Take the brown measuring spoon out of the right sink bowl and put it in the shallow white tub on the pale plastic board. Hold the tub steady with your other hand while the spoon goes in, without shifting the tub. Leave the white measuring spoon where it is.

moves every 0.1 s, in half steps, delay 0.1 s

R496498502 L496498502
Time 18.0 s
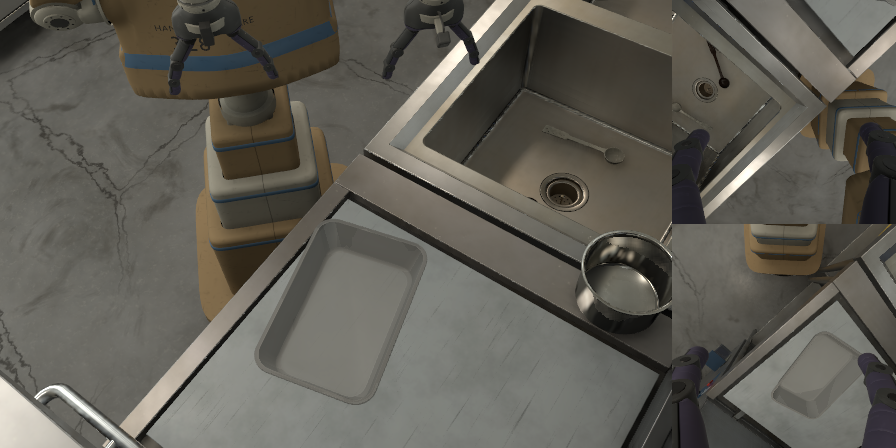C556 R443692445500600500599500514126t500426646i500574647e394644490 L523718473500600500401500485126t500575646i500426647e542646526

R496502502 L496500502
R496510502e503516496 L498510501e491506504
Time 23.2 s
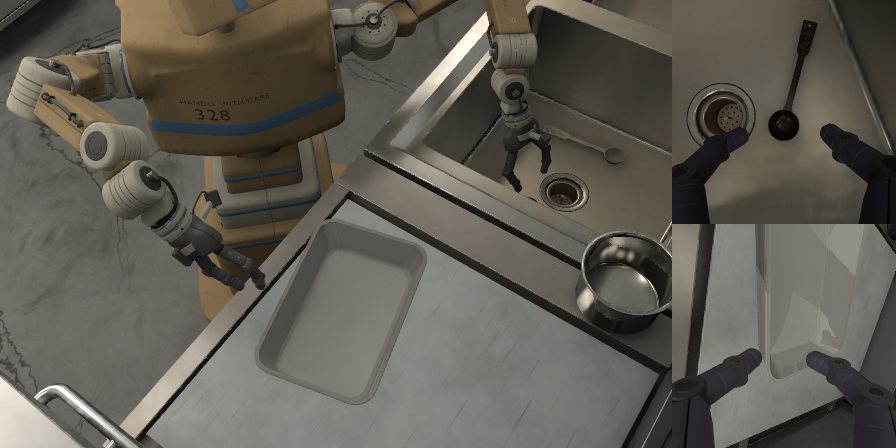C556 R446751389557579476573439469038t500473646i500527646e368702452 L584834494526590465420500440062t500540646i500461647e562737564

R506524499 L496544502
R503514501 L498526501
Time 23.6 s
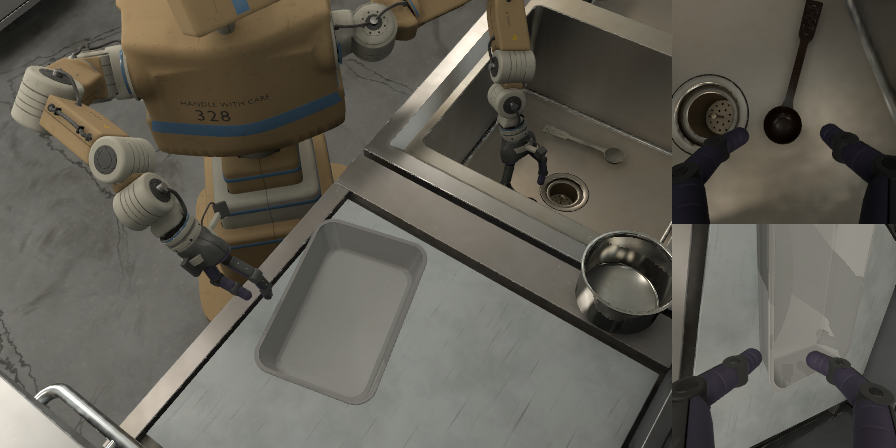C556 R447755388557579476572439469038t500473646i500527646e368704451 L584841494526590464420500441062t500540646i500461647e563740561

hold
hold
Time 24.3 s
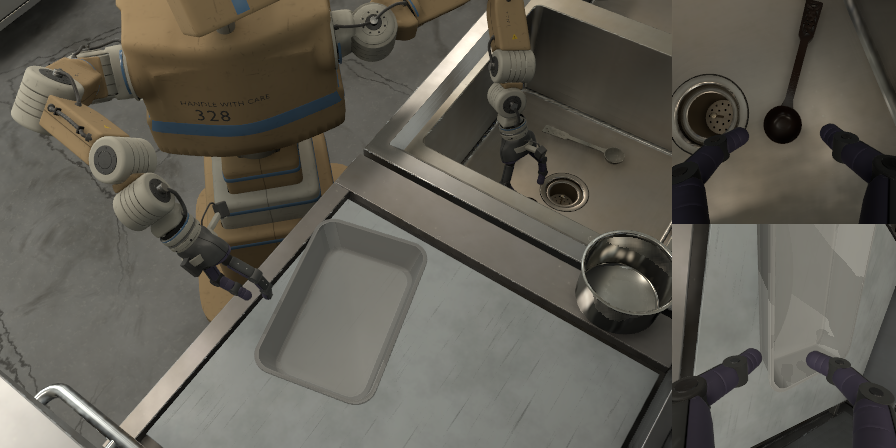C556 R447755388557579476572439469038t500473646i500527646e368704451 L584841494526590464420500441062t500540646i500461647e563739562

hold
R504510498 L502506499
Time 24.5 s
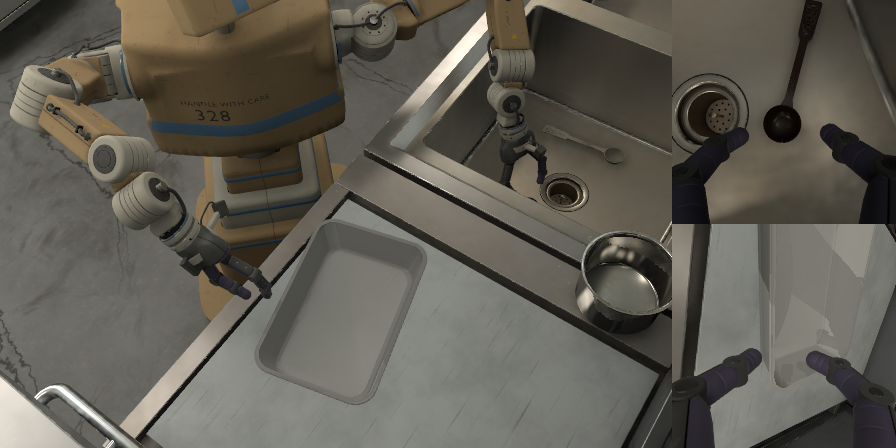C556 R447755388557579476572438469038t500473646i500527646e368704451 L584841495526590464420500441062t500540646i500461647e563739562

R509524496 L504518498500502500500
R513538491500498500500 L504530498500504500500
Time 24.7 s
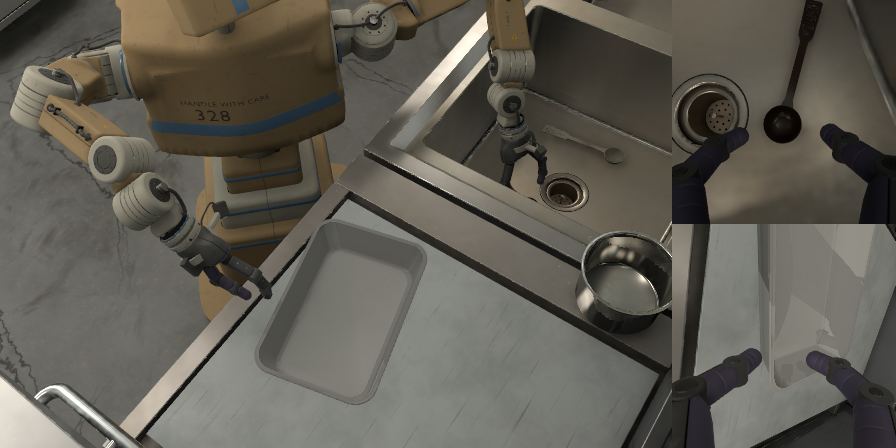C556 R448757388557579476572439469038t500473646i500527646e369705450 L584842494526590464420500441062t500540646i500461647e564740560

R515546490e522522487 L504536498500504500500
R518550491e524526486 L503540496500504500500
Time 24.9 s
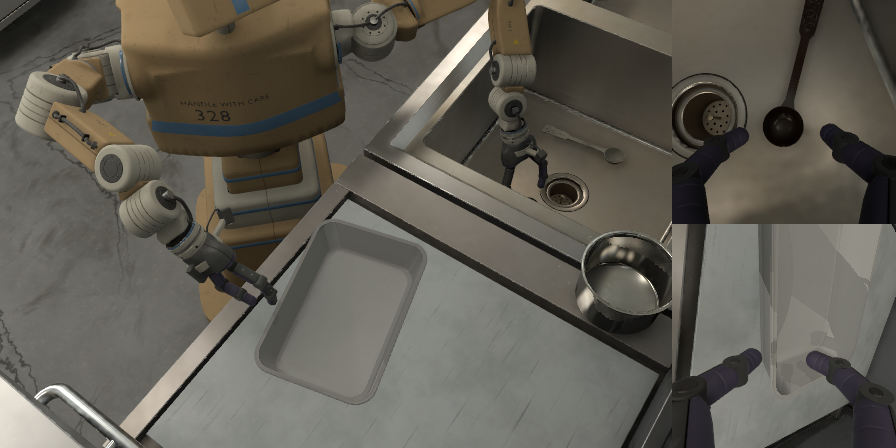C556 R450761387557579477573439469038t500473646i500527646e371708449 L584846494526590464419500442062t500540646i500461647e565742558

R517548494 L503538496
R515542495 L503532496
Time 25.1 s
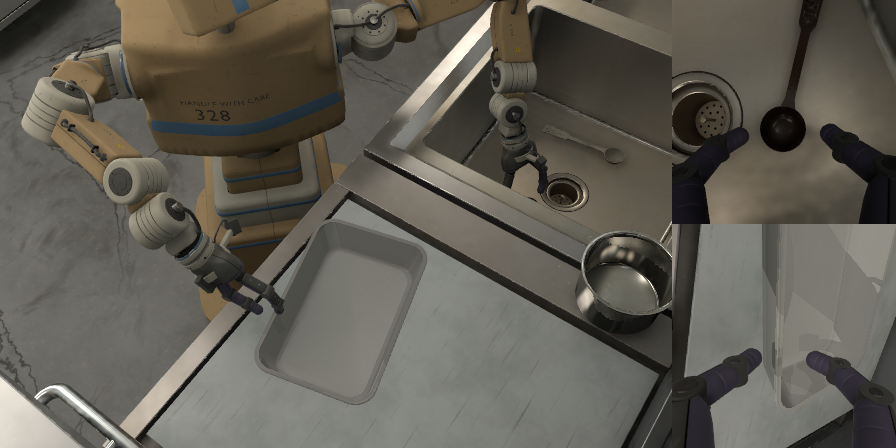C556 R452767386557579477573439469038t500473646i500527646e373711447 L585851493525590464418500443062t500540646i500461647e567744554

R510528497 L501520497
R504514500 L500508500
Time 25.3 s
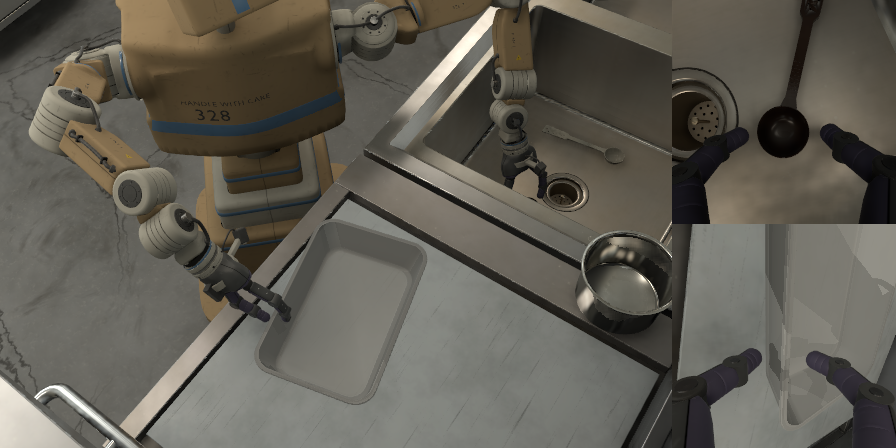C556 R454772385557579477573439469038t500473646i500527646e374713446 L585854493525590464418500443062t500540646i500461647e568745552

L499500503
hold
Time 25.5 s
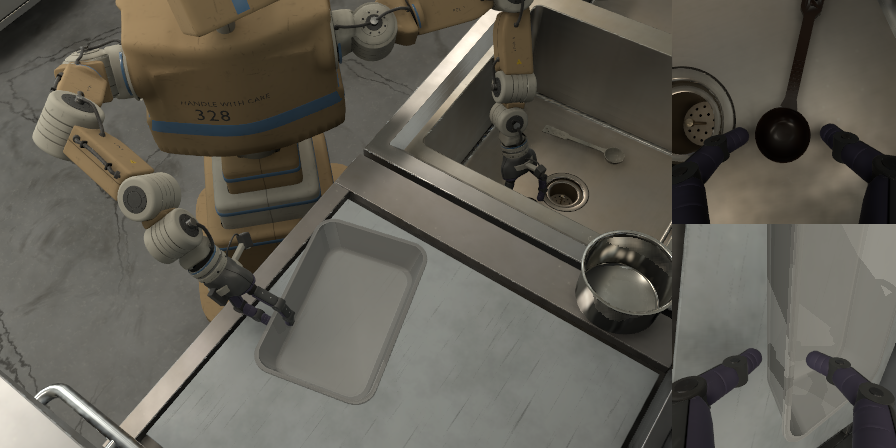C556 R454773385557579477573439470038t500473646i500527646e374713446 L586855493525590464418500443062t500540646i500461647e568745552

hold
Lt500495500i500505500
hold
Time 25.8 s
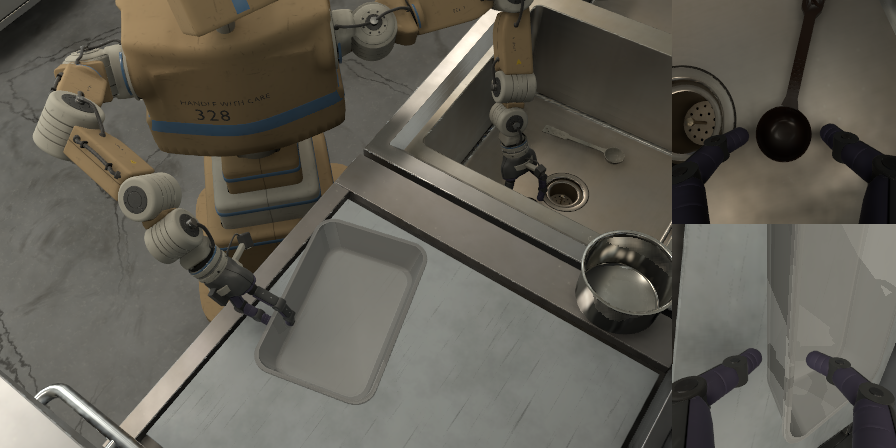C556 R454773385557579476573439470038t500473646i500527646e374713446 L585855493525590464418500443060t500539646i500462647e568745552

Lt500495500i500505500
Lt500495500i500505500
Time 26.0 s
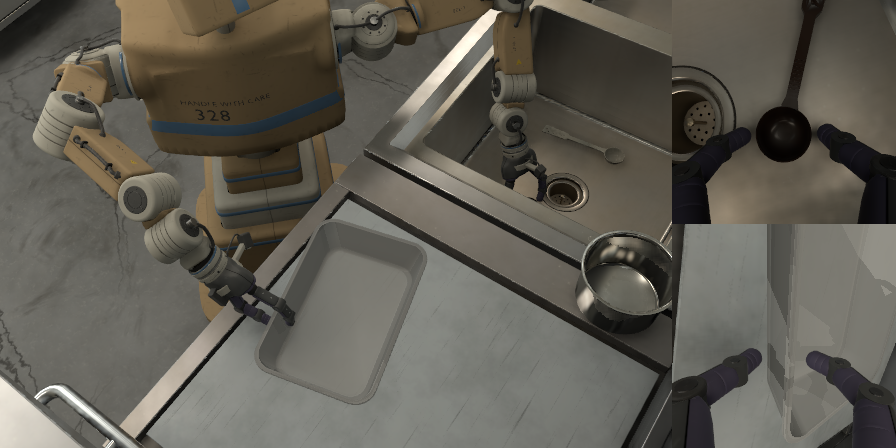C556 R454773385557579476573439469038t500473646i500527646e374713446 L585855493525590464418500443054t500535646i500465647e568745552

Lt500495500i500505500
Lt500495500i500505500
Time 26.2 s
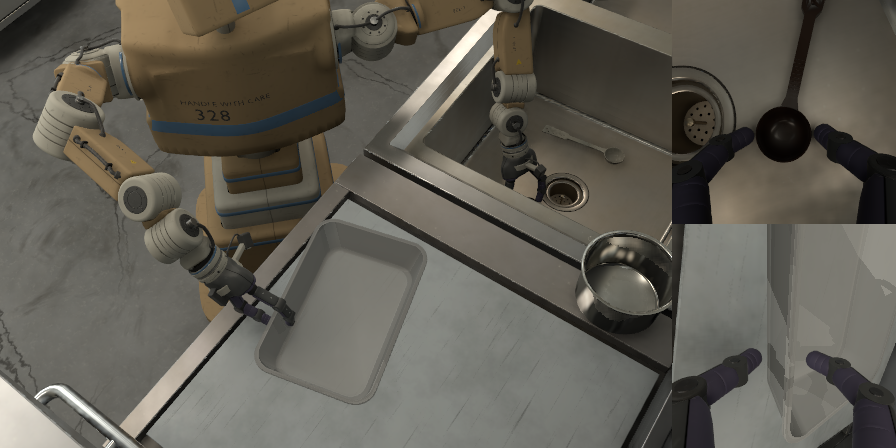C556 R454773385557579476573439469038t500473646i500527646e374713446 L585855493525590464418500443049t500533646i500468647e568745552

Lt500495500i500505500
Lt500495500i500505500
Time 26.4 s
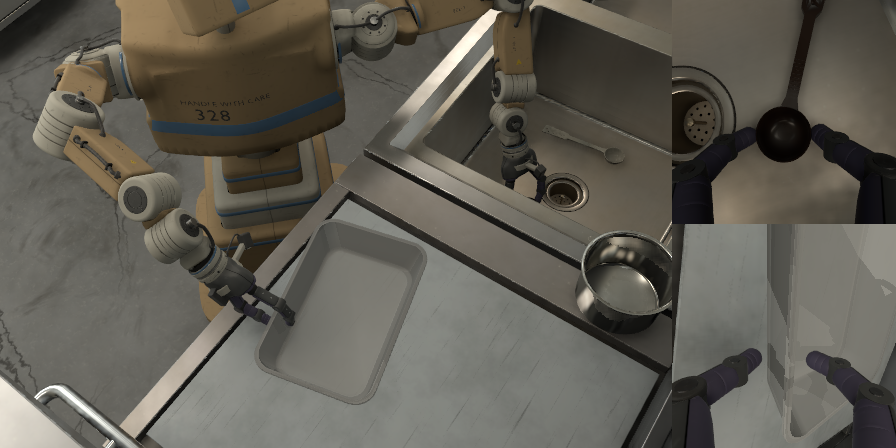C556 R454773385557579476573439470038t500473646i500527646e374713446 L585855493525590464418500443043t500530646i500470647e568745552

Lt500498499i500503499
Lt500496499i500508498
Lt500493498i500513497
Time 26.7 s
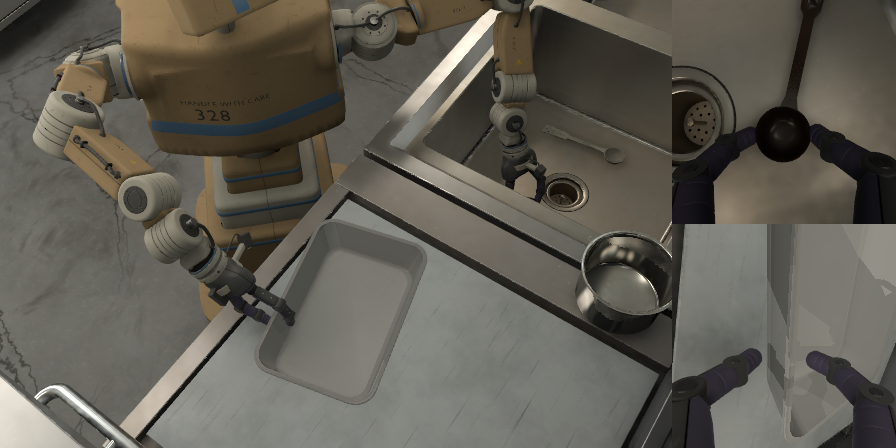C556 R454773385557579476573439470038t500473646i500527646e374713446 L585855493525590464418500443041t500529646i500471647e568745552

Lt500492498i500512497
Lt500491498
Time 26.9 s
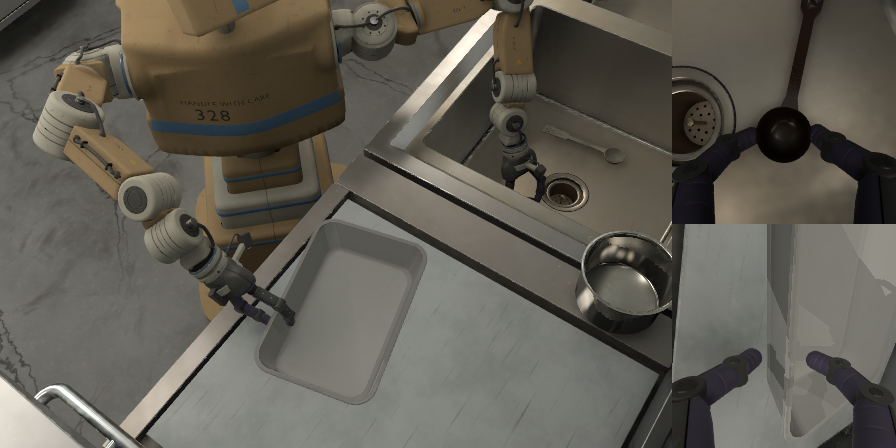C556 R454773385557579476573439470038t500473646i500527646e374713446 L585855493525590464418500443039t500528646i500473646e568745552

hold
hold
R496498502t500504500i500495500 L497470499i500511497
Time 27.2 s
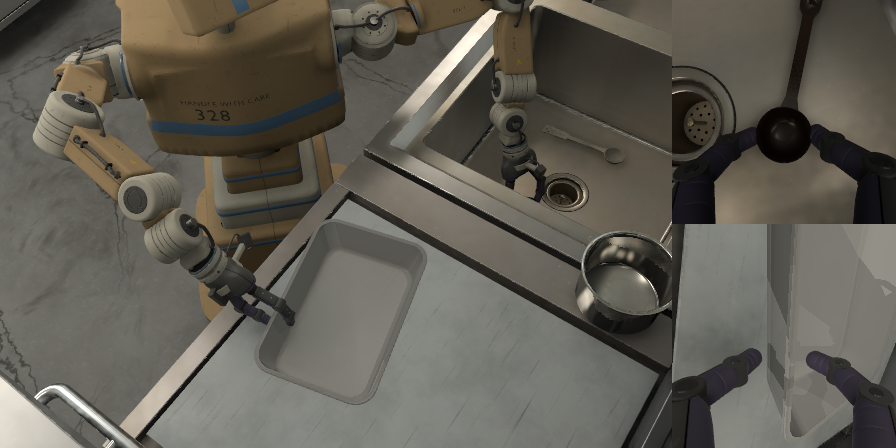C556 R454773385557579476573439469038t500473646i500527646e374713446 L585855493525590464418500443039t500528646i500473646e568745552

R495498503 L497442499e486484536
R495498503t500504500i500495500 L496418500
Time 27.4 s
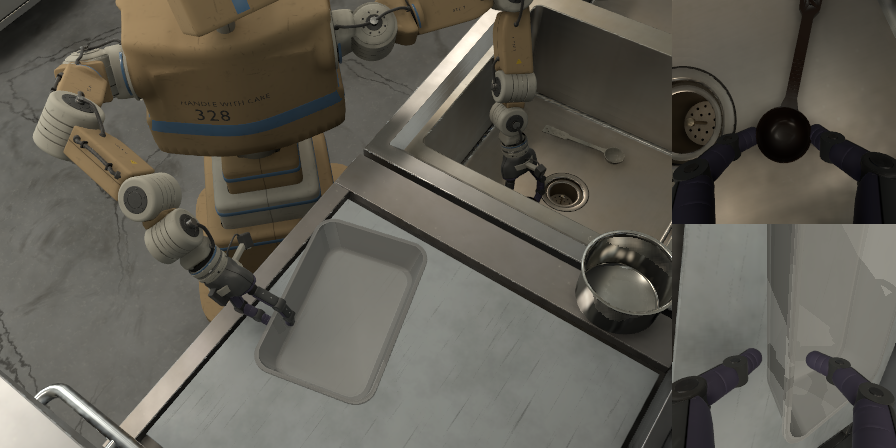C556 R454773385557579477573439470034t500475646i500525646e374713446 L585851493525590464418500443038t500528646i500473646e566743556

Rt500504500i500495500 L495408498
Rt500504500i500495500 L497400499
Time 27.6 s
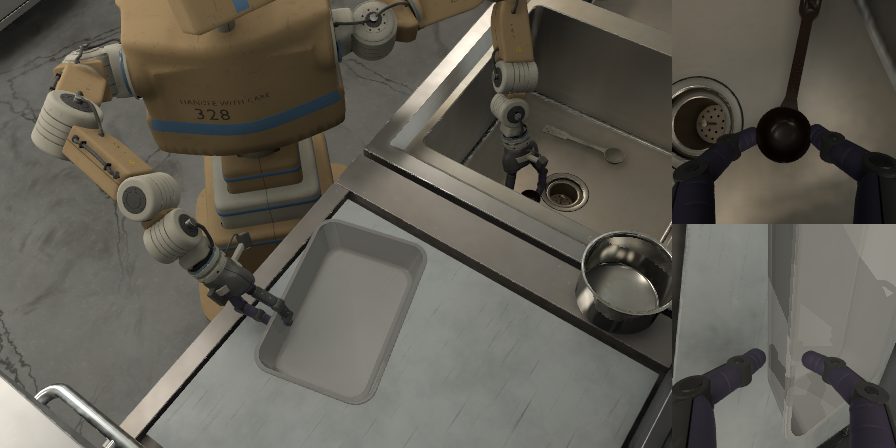C556 R454773385557579477573439470029t500477646i500522646e374713446 L585842492525590464418500443038t500528646i500473646e564740561

Rt500504500i500495500 L496394497
Rt500504500i500495500 L495388498e477470527
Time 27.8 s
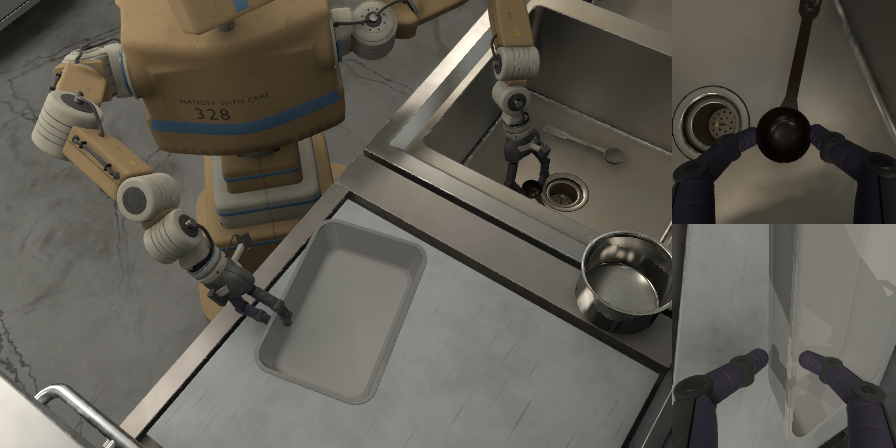C556 R454773385557579477573439469023t500480646i500519646e374713446 L585832492525590464418500443038t500528646i500473646e561736565

Rt500504500i500495500 L495388498e481474520
Rt500504500i500495500 L496390497e486474512
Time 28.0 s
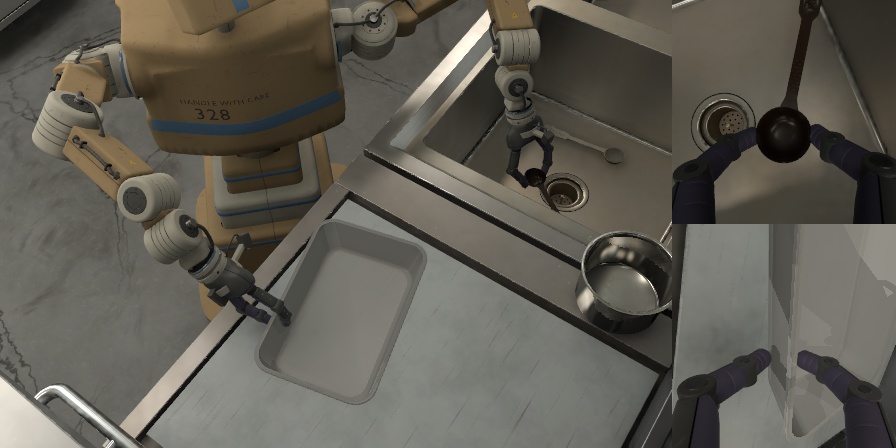C556 R454773385557579477573439469017t500482646i500516647e374713446 L584820492525590464418500443038t500528646i500473646e559733568

Rt500504500i500495500 L496388497e487470506
Rt500504500i500495500 L495390498e489470501
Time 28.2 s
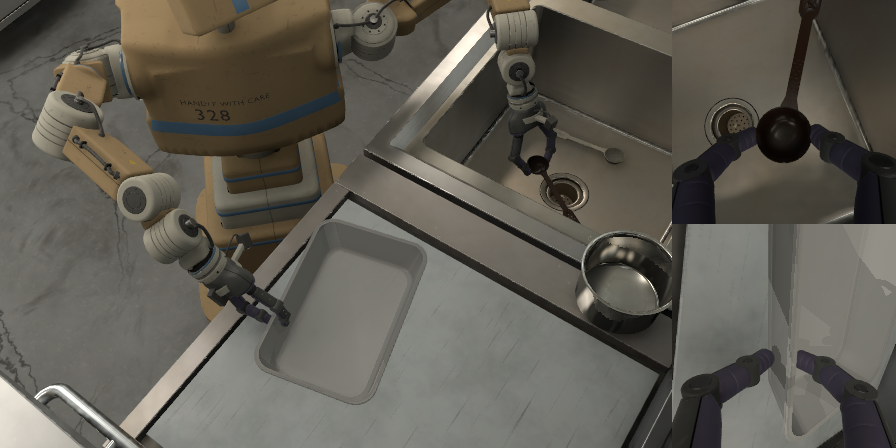C556 R454773385557579476573439470012t500485646i500513647e374713446 L584808492525590464418500443038t500528646i500473646e557730569

Rt500504500i500495500 L495390498e491466495
Rt500504500i500495500 L496388497e483444493
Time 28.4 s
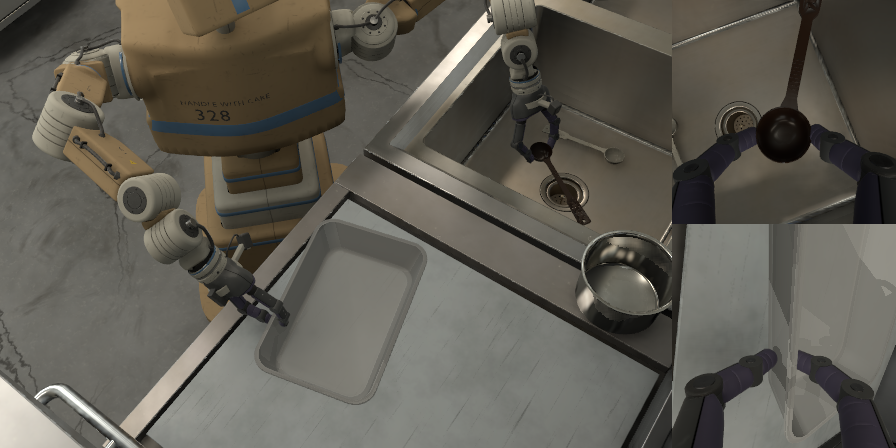C556 R454773385557579476573439469007t500487646i500511647e374713446 L584797492526590464418500443038t500528646i500473646e555726570

Rt500504500i500495500 L496388495e480438487
Rt500504501i500500499 L489388492e479438484
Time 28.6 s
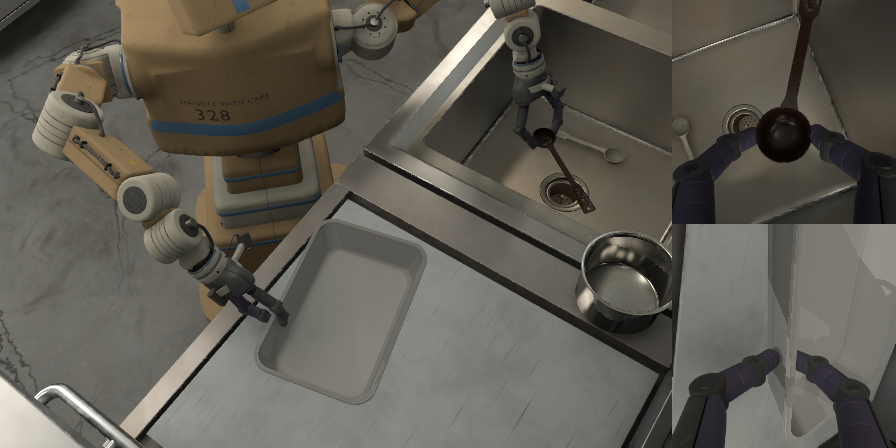C556 R454773385557579476573439470002t500490646i500509647e374713446 L584785492526590464418500443038t500528646i500473646e553719569

Rt500501499i500496498 L485390487e474434479
Rt500503498i500492496 L475400477e477436471
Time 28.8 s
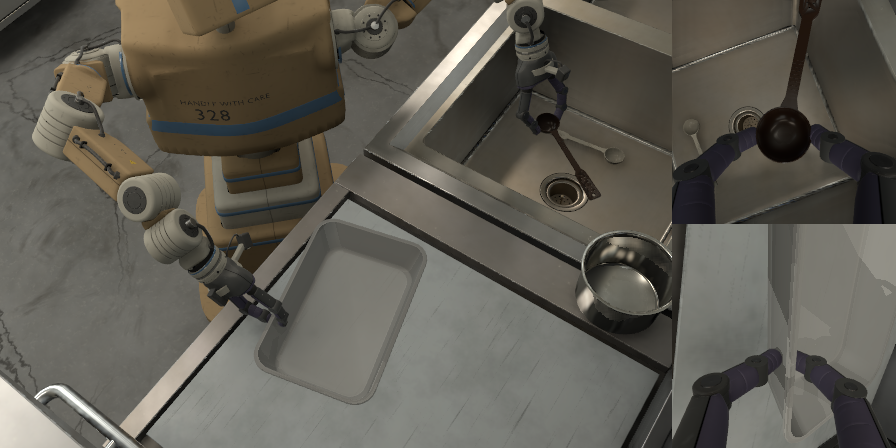C556 R454773385557579476573439469002t500491647i500509647e374713446 L583774490525590464418500443038t500528646i500473646e549712567

L460408464499504503500e480442463
Ri500492497 L444428449500514509500
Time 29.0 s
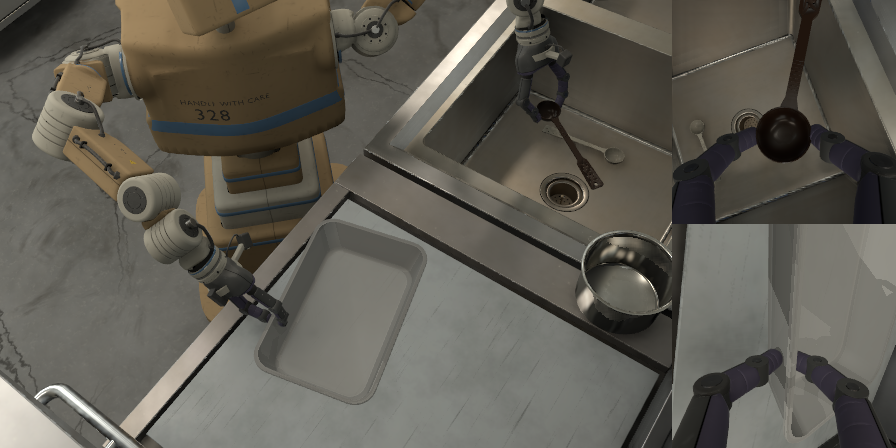C556 R454773385557579477573439469000t500491646i500508646e374713446 L580763487525590464418500443038t500528646i500473646e547706564

L432450438501522515500
L426472431499524516500
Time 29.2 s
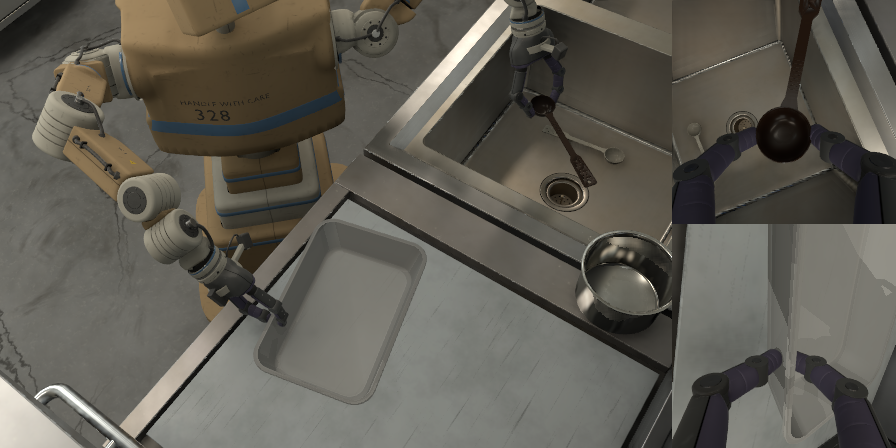C556 R454773385557579476573439469000t500491646i500507646e374713446 L573756481519591463414497448038t500528646i500473646e546701558

Rt500504499 L425488430499524516500
L422496427499522516500
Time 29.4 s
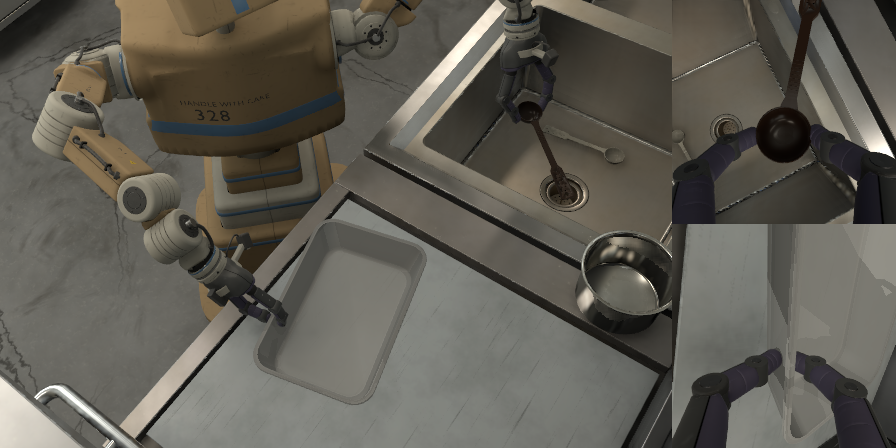C556 R454773385557579476573439469000t500491646i500507646e374713446 L565754474511592462411493456038t500528646i500473646e547699553

L419500426498522514500
L419500426496522515500
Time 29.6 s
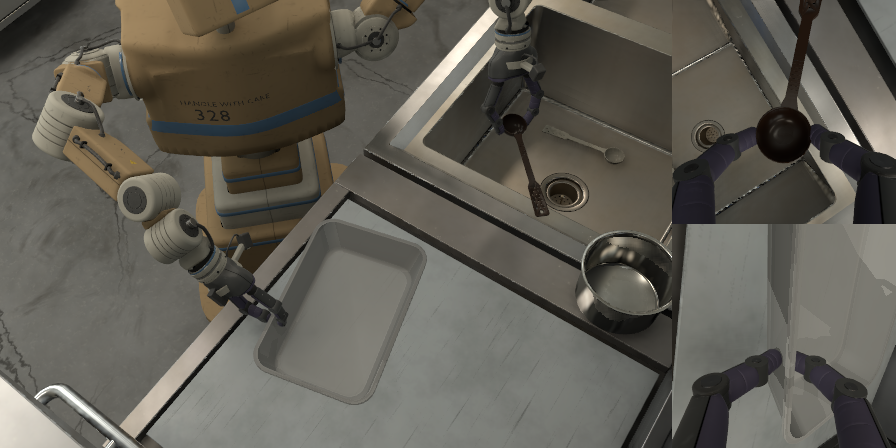C556 R454773385557579476573439469000t500491646i500507647e374713446 L557754466503593462408488462038t500528646i500473646e548697547

L420500428496520515500
L422502427498520514500
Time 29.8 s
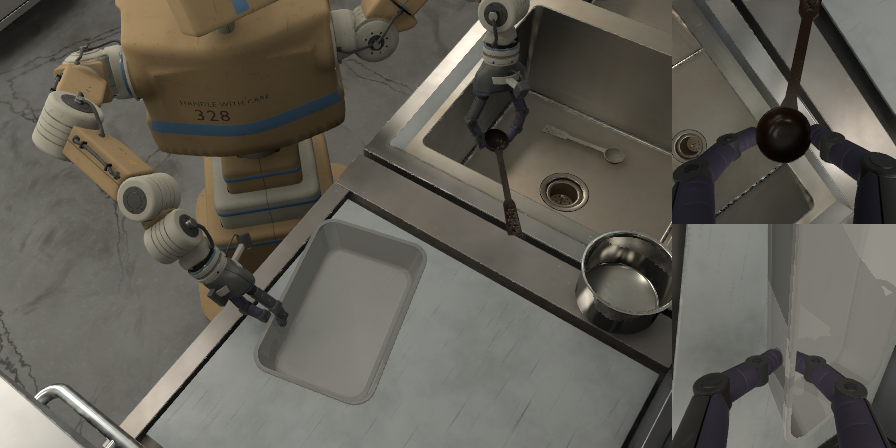C556 R454773385557579476573439469000t500491646i500507647e374713446 L548755458496592462406483470038t500528646i500473646e549696540

L422502427498522514500
L421500425499522516500
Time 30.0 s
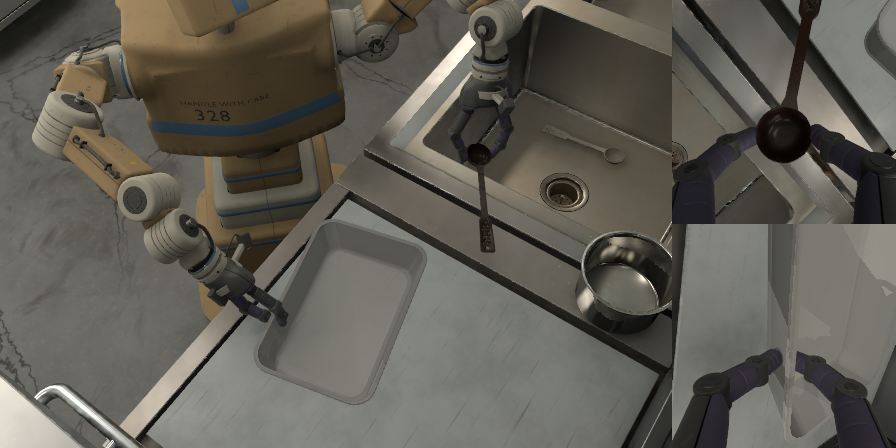C556 R454773385557579476573439469000t500491646i500507647e374713446 L540755450489592463405479477038t500528646i500473646e548694533

L422500427497520517500
L422500427496520515500
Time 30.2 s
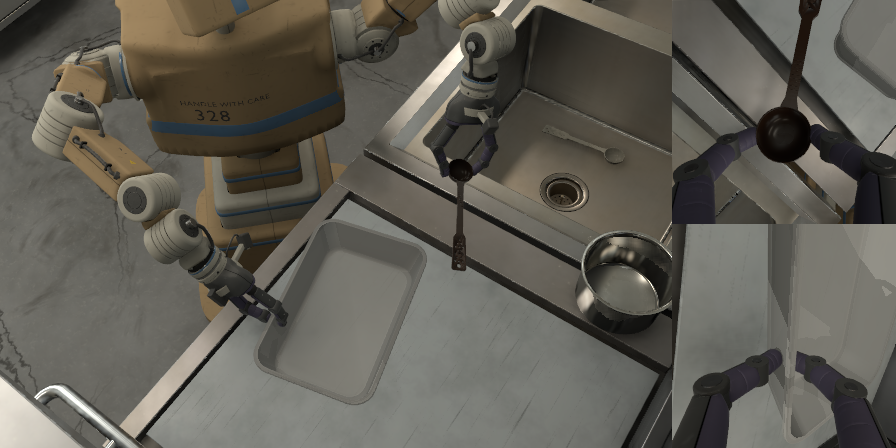C556 R454773385557579476573439469000t500491646i500507647e374713446 L531755442481592465405474484038t500528646i500473646e547694524

L422500427496520515500
L421500425498520514500e491514409
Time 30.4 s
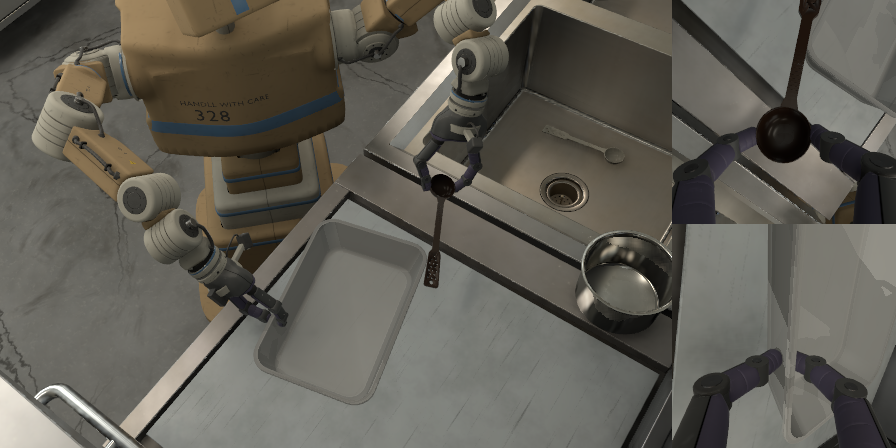C556 R454773385557579476573439469000t500491646i500507647e374713446 L522756434473590466405469491038t500528646i500473646e545693516

L425500428498520514500e489520410
L433500435497518513500
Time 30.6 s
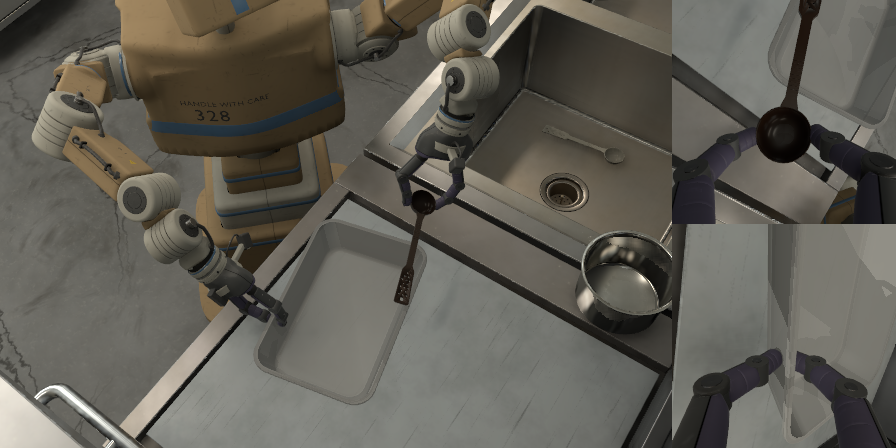C556 R454773385557579476573439469000t500491646i500508647e374713446 L514756427466589469407464498038t500528646i500473646e544695506

L442500446496514511500
L454500456496512511500
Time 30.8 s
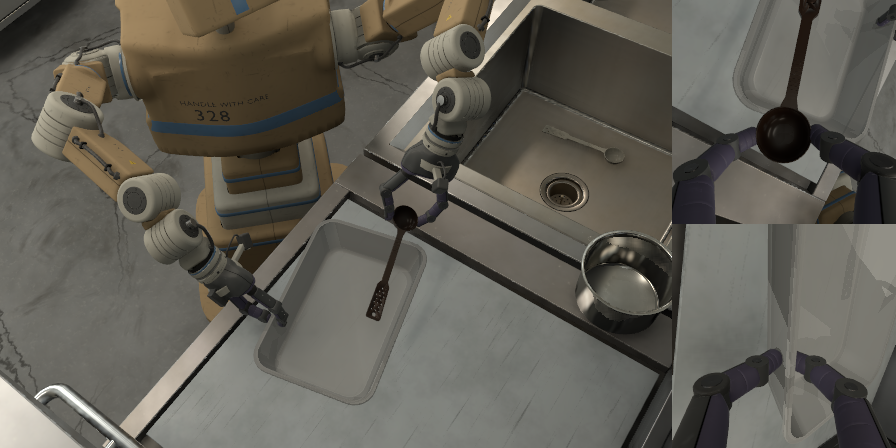C556 R454773385557579476573439469000t500491646i500508647e374713446 L507756420461587471408460504038t500528646i500473646e541696500

L467498469497508508500e492520457
L481496485e498518472
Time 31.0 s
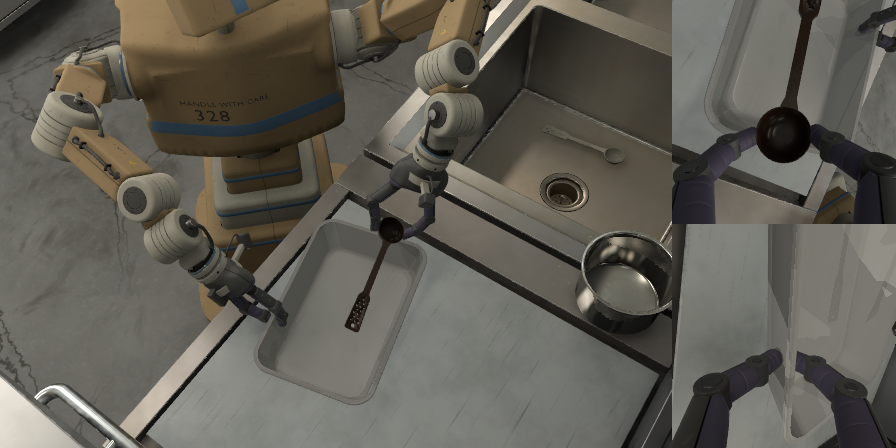C556 R454773385557579476573439469000t500491646i500508647e374713446 L502757416456586473410457508038t500528646i500473646e540698496

hold
hold
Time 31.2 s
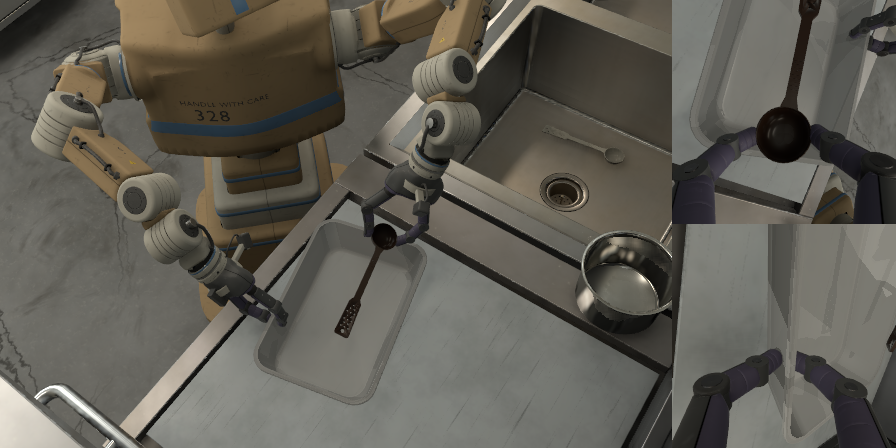C556 R454773385557579476573439469000t500491646i500508647e374713446 L500757414455585473411456509038t500528646i500473646e540699495

hold
L494516496
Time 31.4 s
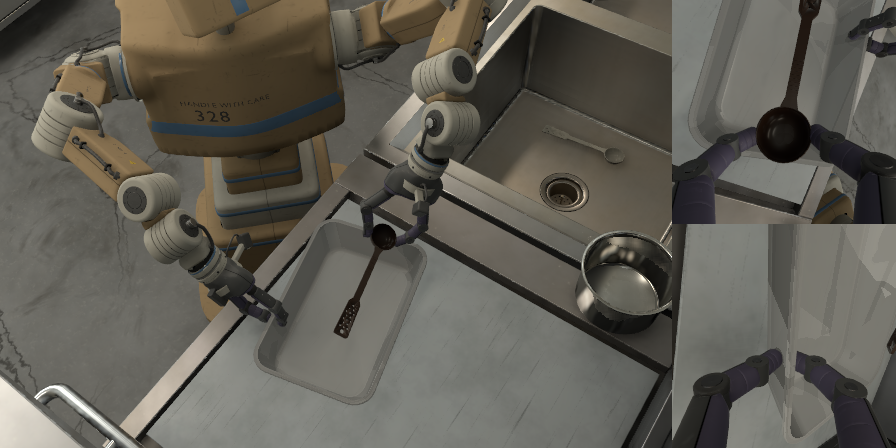C556 R454773385557579476573439469000t500491646i500508647e374713446 L501756414455585472411456509038t500528646i500473646e540699495

L487536491
L480552487
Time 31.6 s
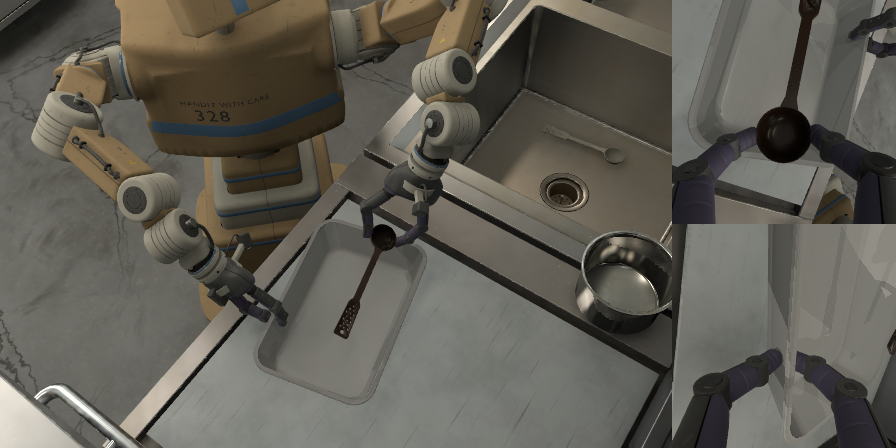C556 R454773385557579476573439469000t500491646i500508647e374713446 L500759414456585472411456509038t500528646i500473646e540700493

L477560485
L478556486
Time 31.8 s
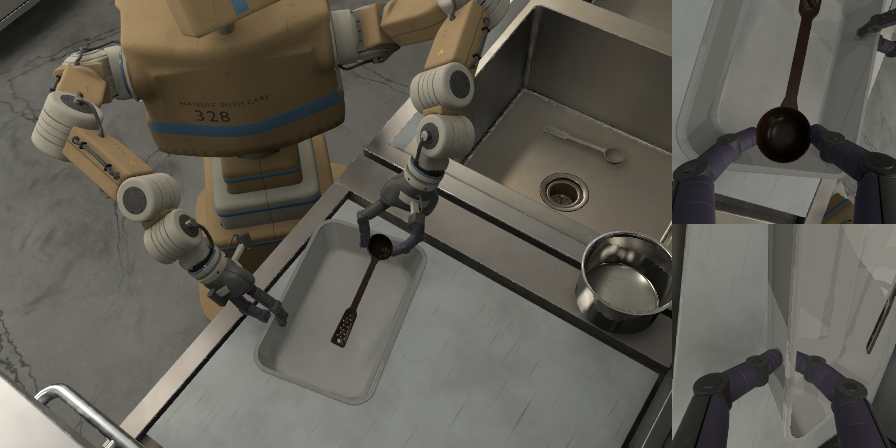C556 R454773385557579476573439469000t500491646i500508647e374713446 L498765412456585472411456509038t500528646i500473646e541703490

L481548489e502530468
Rt500504498i500494498 L483538493e504530471
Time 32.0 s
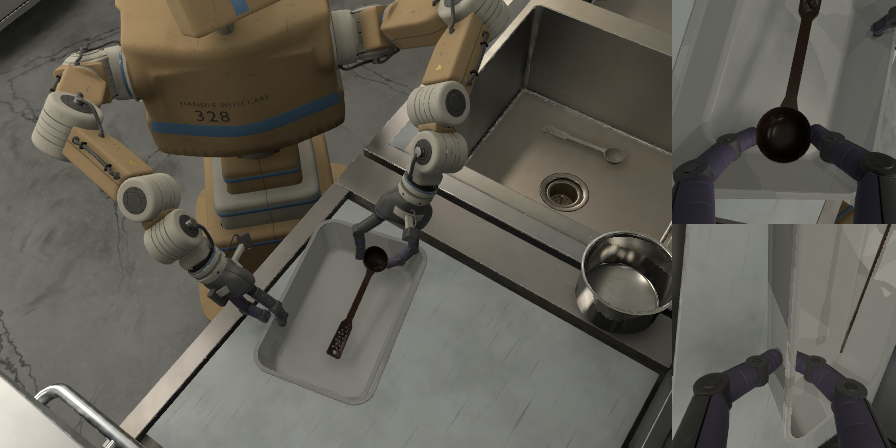C556 R454773385557579477573439469000t500491646i500508647e374713446 L496772410456585472411456509038t500528646i500473646e541705487

L488526495
L493512499
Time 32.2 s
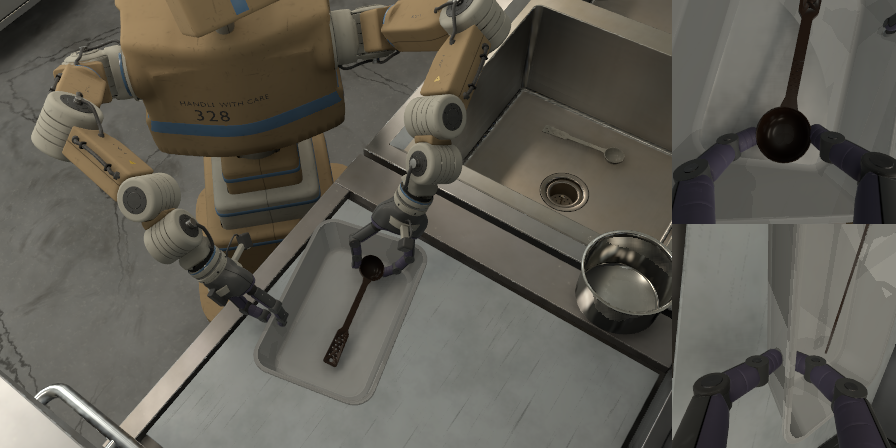C556 R454773385557579477573439469000t500491646i500508647e374713446 L494776409456585472411456509038t500528646i500473646e541708485

hold
hold
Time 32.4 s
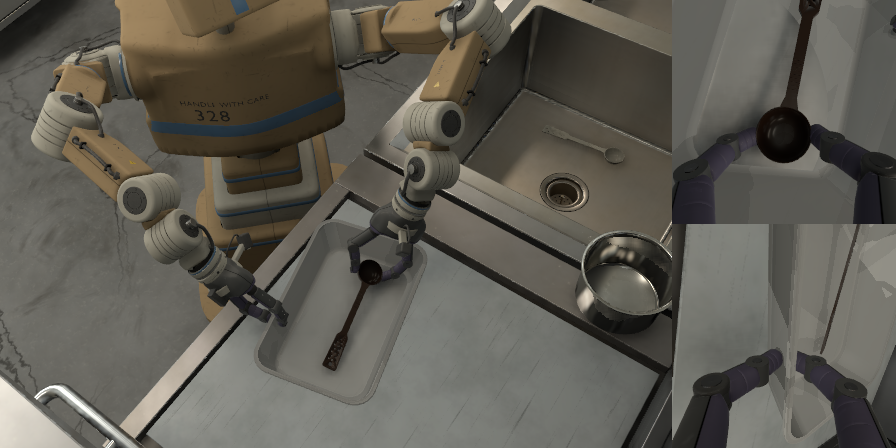C556 R454773385557579477573439469000t500491646i500508647e374713446 L494777409456585472411456509038t500528646i500473646e541708485

hold
Lt500496499i500506499
Lt500499500i500501500
Lt500502500i500498500
Lt500504500i500496500
